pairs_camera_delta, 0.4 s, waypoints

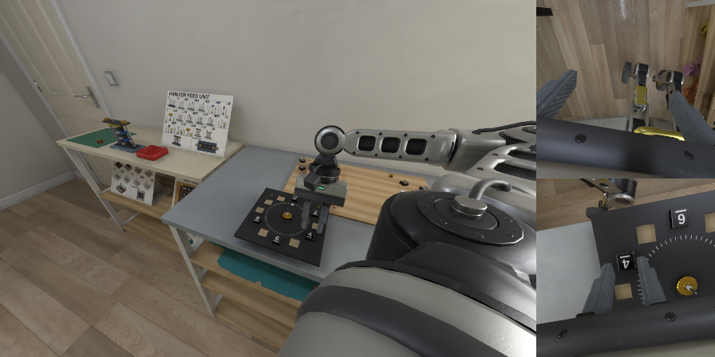R 109 116 445, -12 95 28, -94 -20 26, 28. L -425 139 -11, 0 83 56, 66 -43 62, 110. Base. Head -49 34. Camera 424, 0 -83 -57

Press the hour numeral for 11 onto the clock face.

R: position x=+21 y=-46 z=+52 rotation rx=+15.2 ry=-34.6 rz=-16.4 | L: position x=+0 y=-1 z=+0 | base forward=+0 left=+0 turn_left=+0.0
